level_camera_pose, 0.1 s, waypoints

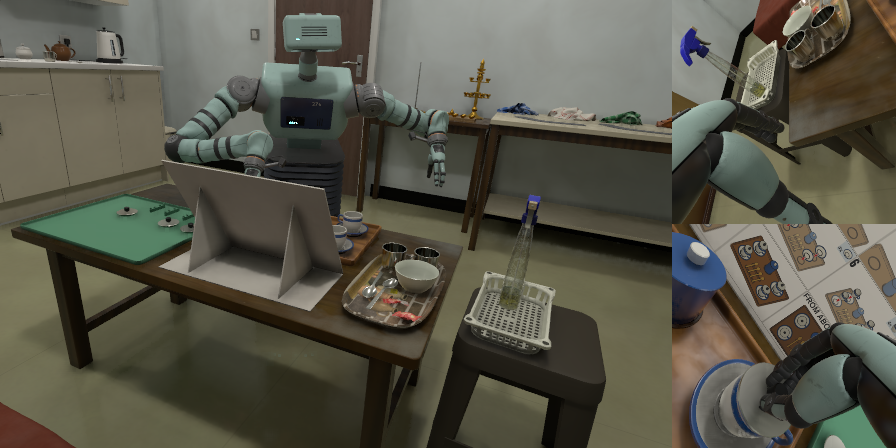R -227 413 1171, -2 100 -1, -15 -1 -99, 7, tips 13 29 104, 18 47 105, 3 49 105. L 345 332 1325, 0 100 0, -10 0 100, 81, tips 13 11 103, 18 -89 104, 3 -89 105. Base. Camera 497, 2 36 93, 100 -6 0
R443603543498600499485499401007t500500500i500500500m500500500 L586583581500600500490500600081t500500500i500500500m500500500 B500500500

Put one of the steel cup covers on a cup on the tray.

R443604543498600499485499401000t500512496i499494498m501493497 L586583581501600500490500600081t500499500i500501500 B500501500
